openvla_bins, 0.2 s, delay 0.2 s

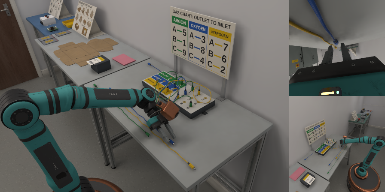R 120 194 1116, 52 82 -24, 81 -39 43, 26. Base. Camera 1717, -8 -81 -57

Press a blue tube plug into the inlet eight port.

128 128 128 128 128 128 61 128 128 128
